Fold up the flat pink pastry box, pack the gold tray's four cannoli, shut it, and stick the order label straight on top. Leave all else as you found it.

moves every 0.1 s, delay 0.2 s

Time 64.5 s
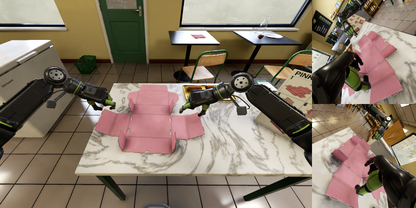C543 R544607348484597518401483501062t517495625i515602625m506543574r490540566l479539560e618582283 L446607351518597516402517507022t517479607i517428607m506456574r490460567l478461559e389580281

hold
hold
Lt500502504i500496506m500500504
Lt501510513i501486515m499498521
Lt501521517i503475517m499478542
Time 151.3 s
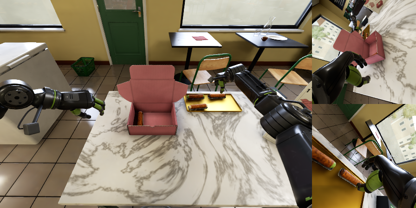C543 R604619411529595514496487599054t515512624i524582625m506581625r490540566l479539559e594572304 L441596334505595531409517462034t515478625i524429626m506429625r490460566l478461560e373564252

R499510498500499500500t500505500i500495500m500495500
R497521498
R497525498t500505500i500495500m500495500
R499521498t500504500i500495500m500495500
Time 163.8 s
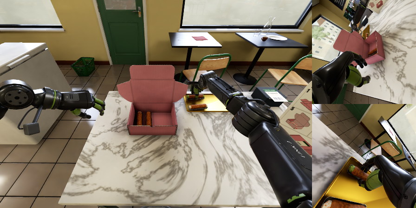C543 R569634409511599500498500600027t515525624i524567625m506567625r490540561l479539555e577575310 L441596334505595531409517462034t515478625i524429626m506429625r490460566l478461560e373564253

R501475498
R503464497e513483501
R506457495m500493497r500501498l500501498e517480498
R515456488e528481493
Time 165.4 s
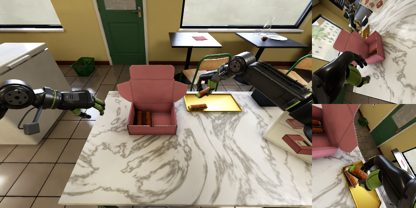C543 R563601376509599507436500577027t515525624i524567625m506567625r490543556l478542551e614567292 L441596334505595531409517462034t515478625i524429626m506429625r490460566l478461560e373564253

R474502469500473501500
R474502469499473501500
R473501471499474501500
R469502476500477500500
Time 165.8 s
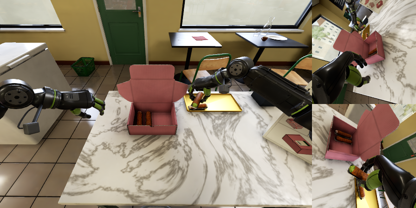C543 R552602363505599510411500545027t515525624i524567625m506567625r490543556l478542551e615568290 L441596334505595531409517462034t515478625i524429626m506429625r490460566l478461560e373564253

R466503482500480500500
R461504489499484501500
R457504495499487501500
R453505501500490500500e468501523
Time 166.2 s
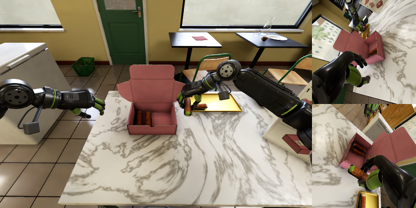C543 R536604355502599511401500515027t515525624i524567625m506567625r490543556l478542551e609571295 L441596334505595531409517462034t515478625i524429626m506429625r490460566l478461560e373564253

R451506506500493500500
R453508508500495500500
R459513506500496500500
R470519504501497501500
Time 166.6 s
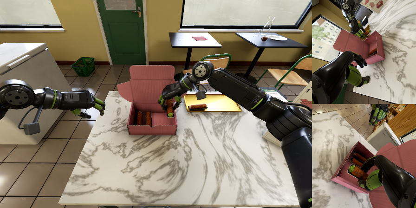C543 R515608357501600510400500503027t515525624i524567625m506567625r490543556l478542551e594573305 L441597334505595531409517462034t515478625i524429626m506429625r490460566l478461560e373564253

R482526502501498501500
R493530501
R499532500
R501528499e498513497
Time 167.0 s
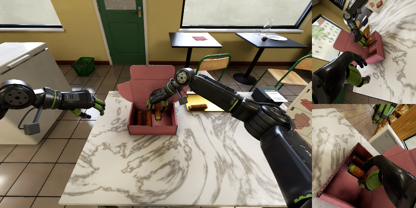C543 R506619359500599510400500500027t515525624i524567625m506567625r490543556l478542551e585578307 L441596334505595531409517462034t515478625i524429626m506429625r490460566l478461560e373564253

R500524499e498509498
R500520499
R501515499
R501508499
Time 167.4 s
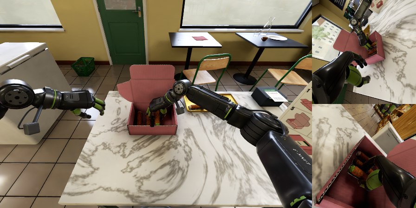C543 R506631359500599510400500500027t515525624i524567625m506567625r490543556l478542551e584583306 L441596334505595531409517462034t515478625i524429626m506429625r490460566l478461560e373564253

R501502499
R501499499
hold
Rt500511498i499495499m500495498
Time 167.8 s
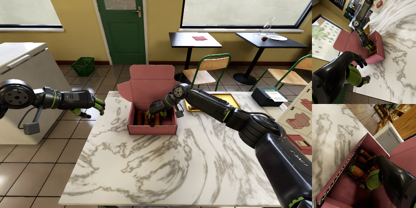C543 R506633359500599511400500500027t515525624i524567625m506567625r490543556l478542551e584584305 L441596334505595531409517462034t515478625i524429626m506429625r490460566l478461560e373564253

R502499499t500504500i500498500m500498500
R503498499t500499500i500501500m500501500
R503496499t500497500i500503500m500503500
R503492499t500496500i500505500m500505500
R503485499t500488500i500513500m500514500r500498504l500498504
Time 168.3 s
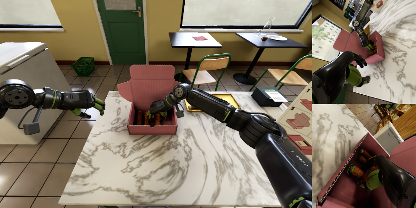C543 R506633359500599511400500500031t515523625i524568625m506569625r490543556l478542551e585584305 L441596334505595531409517462034t515478625i524429626m506429625r490460566l478461560e373564253

R502477499t500490500m500512500r500499504l500499503
R501467499m500508500r500498507l501498506
R503460499r500500504l501499502
R509458498500501499500r500500504l500500502
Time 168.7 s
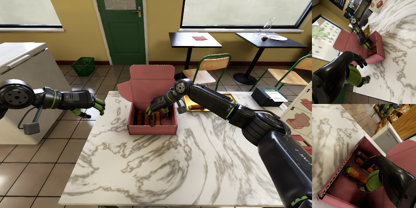C543 R507623359500599511400500500054t515512625i524581625m506582625r490541560l478540554e586580306 L441596334505595531409517462034t515478625i524429626m506429625r490460566l478461560e373564253

R516462496501502497500r500500502l500500502e512477501
R530473493501504495500r500500502e522480495
R544485491502506493500r500500502e531486488
R550491490502507493500l501500501
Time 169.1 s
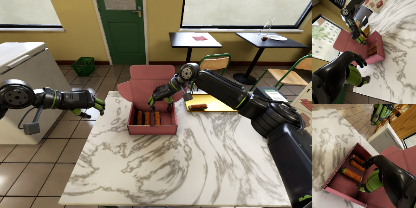C543 R514608357504599512400504503055t515512625i524581625m506582626r490541564l478540557e593571306 L441596334505595531409517462034t515478625i524429626m506429625r490460566l478461560e373564253

R549493491501508493500r500499501l501500501
R546494495501511494500r500499501
R542495500501514495500l500499501
R538497505499517496500
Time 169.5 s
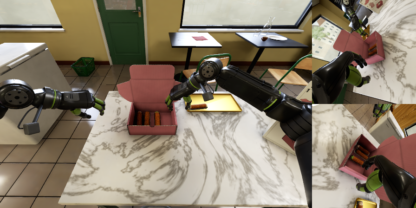C543 R536605355516598513402514517055t515512625i524581625m506582626r490540566l479540559e607568298 L441596334505595531409517462034t515478625i524429626m506429625r490460566l478461560e373564253

R535498510498520498500
R531500515499523500500
R529501518499525501500e506496495
R527501519498526501500e502495499
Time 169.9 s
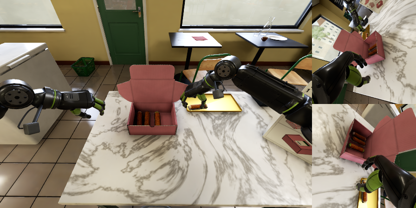C543 R550604358522597507410517541055t515512625i524581625m506582626r490540566l478539559e612566294 L441596334505595531409517462034t515478625i524429626m506429625r490460566l478461560e373564253

R528501520498526501500e501495500
R527501519499526501500
R527500519499526501500
R527501519499526501500
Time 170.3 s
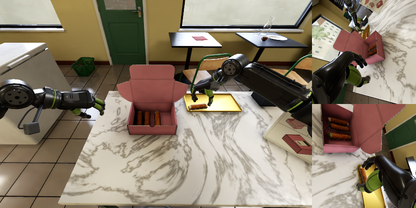C543 R564605367520598494437517575055t515512625i524581625m506582626r490540566l478539559e614564292 L441596334505595531409517462034t515478625i524429626m506429625r490460566l478461560e373564253

R527502519499526501500
R523504519499524501500
R515507519499520501500
R502513518499514501500
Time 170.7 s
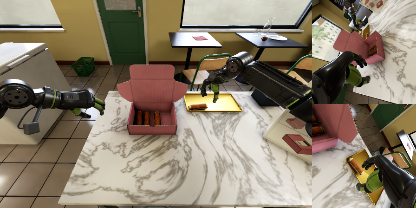C543 R575606376513598485470518594055t515512625i524581625m506582626r490540566l478539559e612564294 L441596334505595531409517462034t515478625i524429626m506429625r490460566l478461560e373564253

R490519517500509500500
R480523516
R476524514
R484515508501500500500
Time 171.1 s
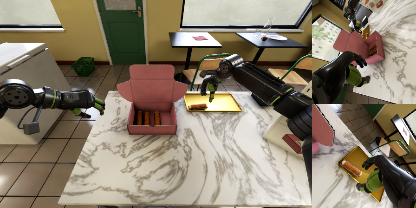C543 R571614384510598482484519597055t515512625i524581625m506582626r490540566l478539559e604567300 L441596334505595531409517462034t515478625i524429626m506429625r490460566l478461560e373564253

R495504502
R500499499
hold
R501501499t500505500i500495500m500495500
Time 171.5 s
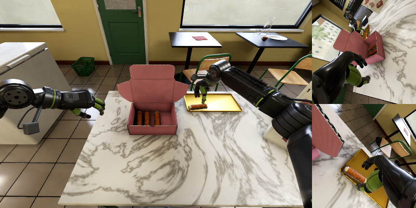C543 R567618386510598483484519597055t515512625i524581625m506582626r490540566l478539559e600569302 L441596334505595531409517462034t515478625i524429626m506429625r490460566l478461560e373564253

R501510499
R501519499500501500500t500505500i500495500m500495500
R501522500t500504500i500495500m500494500
R501521499t500504500i500495500m500495500e496507502
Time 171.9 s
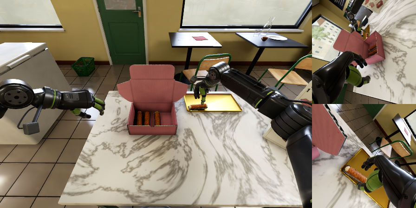C543 R567623386510598483485519597046t515516625i524577625m506577626r490540566l478539559e600571302 L441596334505595531409517462034t515478625i524429626m506429625r490460566l478461560e373564253

R501520499t500504500i500496500m500494500e497506500
R500518499t500505500i500496500m500494500
R500511499t500505500i500496500m500494500
Rt500505500i500496500m500499500
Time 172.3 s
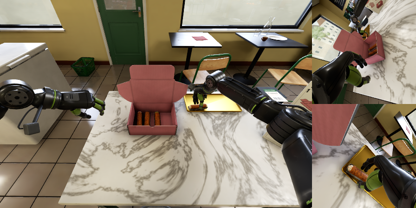C543 R567633386510598483485519597035t515521625i524571625m506570626r490540566l478539559e598575302 L441596334505595531409517462034t515478625i524429626m506429625r490460566l478461560e373564253

Rt500501500i500496501
Ri500496500
Rt500504499i500499499m500497499
Rt500511498i500497499m500495499r500500498l501501499
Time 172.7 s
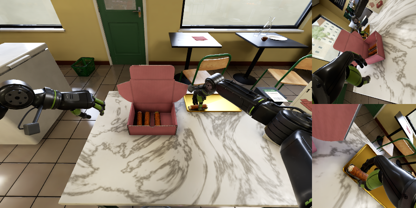C543 R567634386510598483485519597030t515523625i524568625m506568625r490540566l478539559e598575302 L441596334505595531409517462034t515478625i524429626m506429625r490460566l478461560e373564253

Rt501516496i499495498m500493497r500500497l501500497
Rt501516496i499494498m499493497
Ri499493498m499492497r500500497l501500497
Rr500500497
R500497499l501501498
R501488499r500500497l500500498
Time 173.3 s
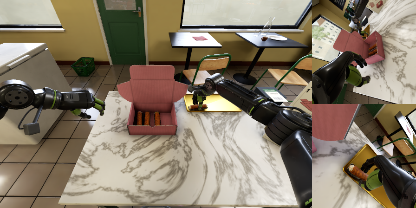C543 R567634386510598483485519597027t515525624i524567625m506567625r490540563l479539556e598575302 L441596334505595531409517462034t515478625i524429626m506429625r490460566l478461560e373564253

R501476499
R502464498m500493498r500501497l500500498
R506458496
R517459489
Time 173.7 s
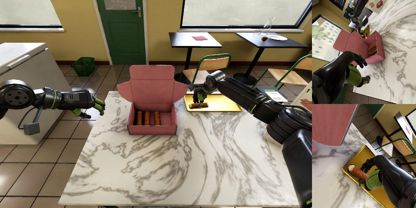C543 R567627386510598483485519597027t515525624i524567625m506567625r490540560l479539554e600571302 L441596334505595531409517462034t515478625i524429626m506429625r490460566l478461560e373564253

R526464482499499500500r500501498l500501499
R521471479499494500500e524486483
R509478478500488500500
R493487479500482500500r499501499l500501499
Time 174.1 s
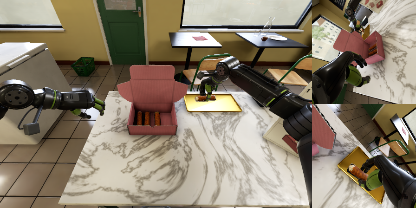C543 R575610381510598483484519597027t515525624i524567625m506567625r490541557l479540552e609565297 L441596334505595531409517462034t515478625i524429626m506429625r490460566l478461560e373564253

R480493480500477500500
R474496480499475500500
R473496480499474501500
R474497479500473501500
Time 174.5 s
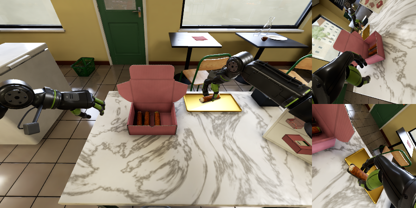C543 R571606372515598487456519588027t515525624i524567625m506567625r490542556l478541551e613564293 L441596334505595531409517462034t515478625i524429626m506429625r490460566l478461560e373564253

R475497479500474500500
R474497479500474500500
R473497480500474500500
R473497480499474501500e493500506
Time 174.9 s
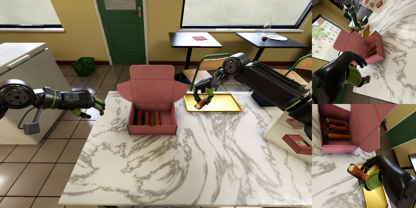C543 R559604364519598494425519563027t515525624i524567625m506567625r490542556l478541551e612566294 L441596334505595531409517462034t515478625i524429626m506429625r490460566l478461560e373564253

R473497481499475501500e491499508
R470499485500477500500e487500511
R466501490500480500500
R461502498500484500500
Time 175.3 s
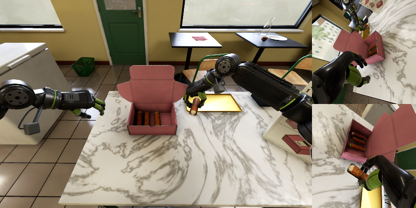C543 R546604356520598501406519529027t515525624i524567625m506567625r490542556l478541551e608566297 L441596334505595531409517462034t515478625i524429626m506429625r490460566l478461560e373564253

R457506504500488500500
R457511508500491501500
R462515509500493501500
R473521506500496500500
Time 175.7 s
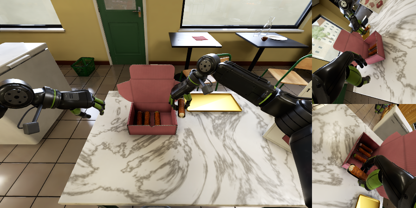C543 R528606356520598506402519507027t515525624i524567625m506567625r490542556l478541551e595568305 L441596334505595531409517462034t515478625i524429626m506429625r490460566l478461560e373564253

R484527503500498500500
R493531501
R498532500e496514498
R501528499e499511497
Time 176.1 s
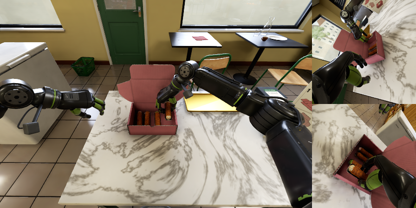C543 R518617359519598506402519501027t515525624i524567625m506567625r490542556l478541551e586573308 L441596334505595531409517462034t515478625i524429626m506429625r490460566l478461560e373564253

R501523499e499510497
R501520499
R501516499
R501510499
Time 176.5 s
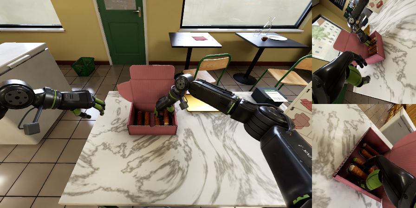C543 R517630359519598507402519501027t516525624i524567625m506567625r490542556l478541551e586578307 L441596334505595531409517462034t515478625i524429626m506429625r490460566l478461560e373564253

hold
R501498499
hold
hold
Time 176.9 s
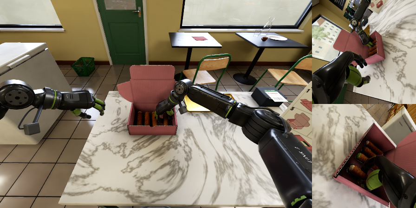C543 R517634359519598507402519501027t516525624i524567625m506567625r490542556l478541551e585580306 L441596334505595531409517462034t515478625i524429626m506429625r490460566l478461560e373564253

hold
hold
R501498500
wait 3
R502499499t500507499i500496499m500496499 L501498505497496496500t500509500i500491500m500491501
R502498499t500499500i500499500m500499500 L501497511494492492500
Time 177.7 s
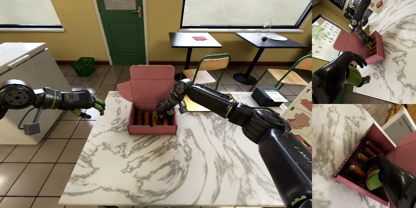C543 R517633359519598507402519501027t516525624i524567625m506567625r490542556l478541551e585580307 L441596334505595531409517462034t515478625i524429626m506429625r490460566l478461560e373564253

R502497499t500498500i500502500m500502500 L500497514492490490500m500493500
R502494499t500498500i500503500m500503500 L500497514493490490500
R502487499 L501497513493490490500
R502478499m500501500 L501497513493490491500
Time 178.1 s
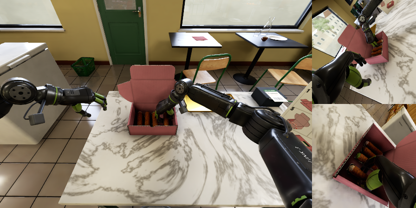C543 R518632359519598507402519501031t515523624i524569625m506569625r490542556l478541551e586579306 L441596340515596522418525448051t515486625i524420626m506420625r490460566l478461560e374566256

R502470499i500499500 L500497513493490491500
R502463499i500499500 L500497513493489490500
R501456498501502501500m500501500 L501497513493489490500
R501454497502505503500i500501500r500498503l501498503e509478501 L500498513494490491500
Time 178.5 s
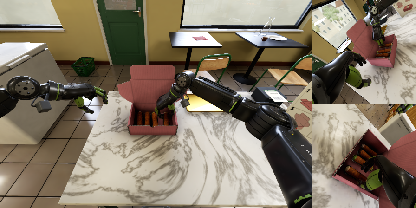C543 R518620359519598507402519501032t515522624i524569625m506570625r490542556l478541551e587574307 L442595346527595515432529433052t515487625i524420626m506420625r490460566l478461560e376568260

R503458495503512506500r500498506l501498505 L500498513494490491500
R504462494505518509500l500499504 L501497513493490490500
R504465493506522511500i500501500l500500502 L501497513493490490500
R504468492506523512500r500500502l500500502 L500498513493490491500
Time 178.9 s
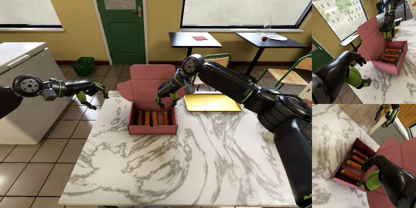C543 R518603358514599509402512515033t515522625i524570625m506571625r490540560l479539555e592567307 L442594351537592510446531422052t515487625i524420626m506420625r490460566l478461560e377569262

R504468492507524513500r500500502 L500498513493490491500
R504467492507524513500 L500498513494490491500
R504467492506524512500r500500502l501500502 L500498513494490491500
R504467492506524512500r500500502 L500498513493490490500
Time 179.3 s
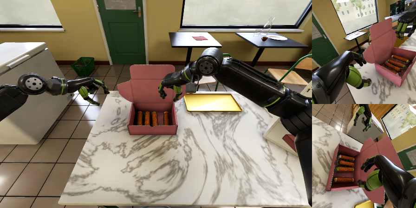C543 R519587355498598518416488552034t515522625i524571625m506571625r490540563l478539557e605564300 L442593358551586507466528410052t515487625i524420626m506420625r490460566l478461560e378571266

R504468493506524512500 L500498512493490490500
R503469493506524512500r500500501l500500501 L501498512493490491500e503499506
R500470498506523511500 L500497513493490491500
R496472505506522509500 L500498513493490490500
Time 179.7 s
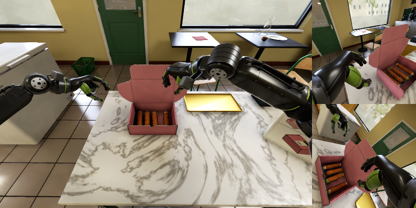C543 R520573353489595530444469577034t515522625i524571625m506571625r490540565l479539559e608561298 L442593364562578507484522404052t515487625i524420626m506420625r490460566l478461560e380572269

R491476514505521507500 L500499513493490490500
R486479521504520505500 L500498512493489491500
R482482530504518503500 L500498512493489491500
R479485537504517502500e457486520 L501498512494490490500
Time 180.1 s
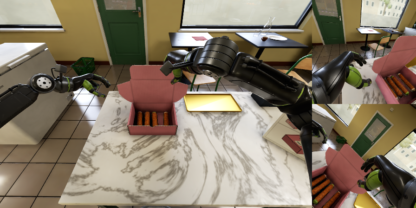C543 R516562359489591541475458587034t515522625i524571625m506571625r490540566l478539559e598557304 L442593371572569510502512401052t515487625i524420626m506420625r490460566l478461560e381573271

R477486541503516501500e452484518 L501498512494490490500
R478487539502514500500e453486514 L500498511493491492500
R487492523502509500500 L501498506496494495500
R497497506
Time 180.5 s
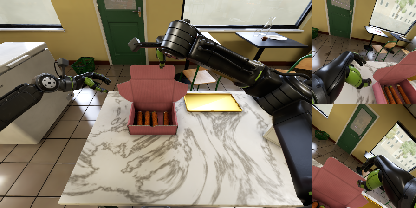C543 R507556376498589546497454589034t515522625i524571625m506571625r490540566l478539559e578551312 L442592376580558514518500402052t515487625i524420626m506420625r490460566l478461560e383574274

L502498498
hold
R501500499
hold
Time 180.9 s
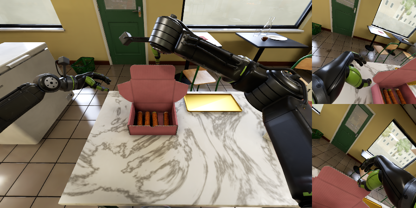C543 R506555378500588547500453588034t515522625i524571625m506571625r490540566l478539559e576550312 L442592377580557516520499402052t515487625i524420626m506420625r490460566l478461560e383574274

R500501500 L501499499
R500501500
hold
hold
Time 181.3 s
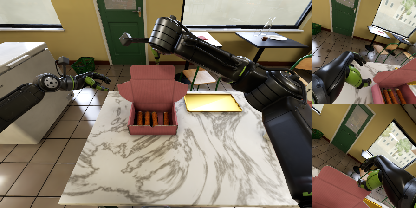C543 R505556379500588547500453588034t515522625i524571625m506571625r490540566l478539559e576551312 L442592377580557516520499402052t515487625i524420626m506420625r490460566l478461560e383574274

hold
R501511497t500506500i500496500m500495500
R501523495
R501527495m500495500
R501524495t500505500i500496501m500495500
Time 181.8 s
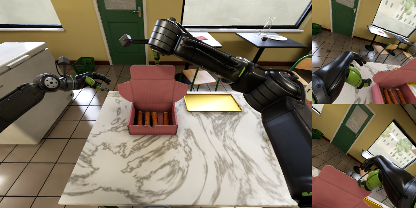C543 R505559378500588547499453588029t515525625i524569625m506569625r490540566l478539559e577554312 L442592377580557516520499402052t515487625i524420626m506420625r490460566l478461560e383574274

R501515495501500500500t500504500m500495500
R500504495502500500500t500504500i500495500m500495500
R501499495502500500500t499505500i500493500m500494500
R501499496502500500500t499505500i500493500m500495500
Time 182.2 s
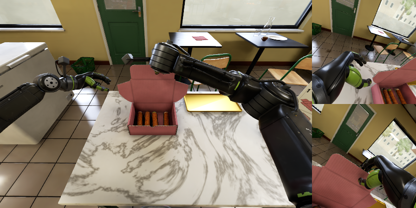C543 R505568376500588548499452588018t516531625i524565626m506562626r490540566l478539559e578558312 L442592377580557516520499402052t515487625i524420626m506420625r490460566l478461560e383574274

R501499496502500500500t500505500i500494500m500494500
R501499496502500500500t500505500i500493500m500494500e501498500
R501499496502500500500t500505500i500493500m500494500 Le500499500
R501499496502500500500t500501499i499497499m500499499
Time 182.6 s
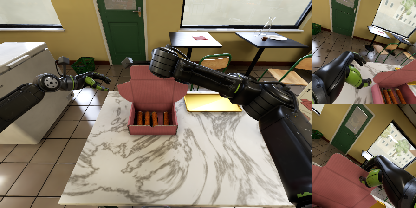C543 R505568375500586551499449586005t515536625i524557626m506556626r490540566l478539559e579558312 L442592377580557516520499402052t515487625i524420626m506420625r490460566l478461560e383574274

Rt501512495i498493496m499496497r500500499l501500499
R502501499501500500500t503525490i496488494m499491494r500500497l501500497
R502500499t504532485i497486492m499488493
Rt504529487i497489495m499487493r500500497
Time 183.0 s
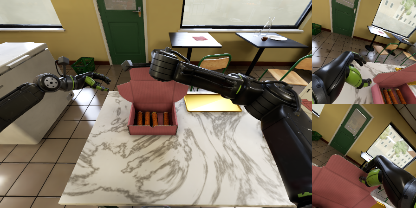C543 R505568374500585553499447585001t515537624i524553626m506552625r490540565l479539559e579558312 L442592377580557516520499402052t515487625i524420626m506420625r490460566l478461560e383573274

Rr500500497l500500498
Ri497488495m498486492l500500498
R501497498r500500497l500501498
R502496498
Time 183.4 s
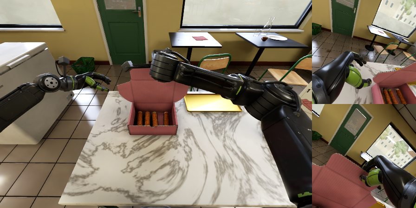C543 R505568374500585553499447585000t515539624i522553625m508552625r490540561l479539556e579558312 L442592377580557516520499402052t515487625i524420626m506420625r490460566l478461560e383573274

R502496498r500501497l501501498
hold
Rr500501498l500501498
hold
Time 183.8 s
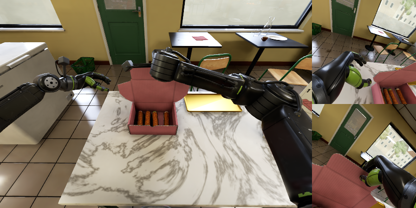C543 R506568374500585553499447585000t515539624i524553625m504552625r490540558l479541553e580558312 L442592377580557516520499402052t515487625i524420626m506420625r490460566l478461560e383573274

R501499497502500500500
R501500491509500500500r500501499l500501499
R502502484516500500500
R502504481519500500500
